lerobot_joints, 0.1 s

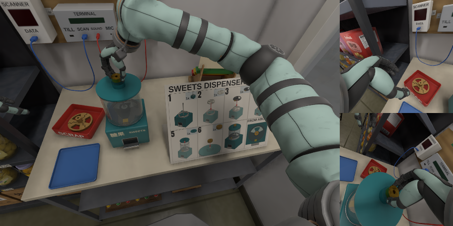R joints 90 42 -55 92 101 -86 50, 549 -11 289, 0 -1 -100, 72 69 0, 24, tips 12 21 104, 18 58 106, 3 57 105. L joints 54 73 -29 132 85 -111 154, 500 239 279, 40 -41 -82, -70 -71 1, 46, tips 13 -10 105, 18 -68 105, 3 -69 105. Torso joints 245. Base. Head -19 42. Camera 137 -27 567, 61 -24 -75, -32 -95 4
{"right_j1.pos": 89.8, "right_j2.pos": 42.1, "right_j3.pos": -55.0, "right_j4.pos": 92.0, "right_j5.pos": 100.8, "right_j6.pos": -86.4, "right_j7.pos": 49.9, "right_grip.pos": 30, "right_thumb_x.pos": 11.7, "right_thumb_y.pos": 21.1, "right_thumb_z.pos": 104.4, "right_index_x.pos": 17.9, "right_index_y.pos": 58.3, "right_index_z.pos": 105.5, "right_middle_x.pos": 3.0, "right_middle_y.pos": 56.7, "right_middle_z.pos": 104.8, "left_j1.pos": 54.3, "left_j2.pos": 72.7, "left_j3.pos": -28.7, "left_j4.pos": 132.1, "left_j5.pos": 84.6, "left_j6.pos": -111.5, "left_j7.pos": 154.4, "left_grip.pos": 57, "left_thumb_x.pos": 12.8, "left_thumb_y.pos": -9.8, "left_thumb_z.pos": 104.6, "left_index_x.pos": 18.1, "left_index_y.pos": -68.2, "left_index_z.pos": 105.5, "left_middle_x.pos": 3.2, "left_middle_y.pos": -68.7, "left_middle_z.pos": 104.9, "t1.pos": 244.6, "forward.pos": 0.0, "left.pos": 0.0, "turn_left.pos": 0.0, "pan.pos": -19.0, "tilt.pos": 42.0}

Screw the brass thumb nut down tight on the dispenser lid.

{"right_j1.pos": 96.8, "right_j2.pos": 42.0, "right_j3.pos": -64.0, "right_j4.pos": 95.6, "right_j5.pos": 95.2, "right_j6.pos": -93.9, "right_j7.pos": 84.4, "right_grip.pos": 11, "right_thumb_x.pos": 14.6, "right_thumb_y.pos": 36.7, "right_thumb_z.pos": 100.5, "right_index_x.pos": 17.1, "right_index_y.pos": 46.9, "right_index_z.pos": 102.4, "right_middle_x.pos": 3.1, "right_middle_y.pos": 53.7, "right_middle_z.pos": 104.0, "left_j1.pos": 54.3, "left_j2.pos": 72.7, "left_j3.pos": -28.7, "left_j4.pos": 132.1, "left_j5.pos": 84.6, "left_j6.pos": -111.5, "left_j7.pos": 154.4, "left_grip.pos": 57, "left_thumb_x.pos": 12.6, "left_thumb_y.pos": -9.6, "left_thumb_z.pos": 104.5, "left_index_x.pos": 18.1, "left_index_y.pos": -68.3, "left_index_z.pos": 105.4, "left_middle_x.pos": 3.3, "left_middle_y.pos": -68.7, "left_middle_z.pos": 104.8, "t1.pos": 244.6, "forward.pos": 0.0, "left.pos": 0.1, "turn_left.pos": 0.0, "pan.pos": -18.9, "tilt.pos": 42.0}
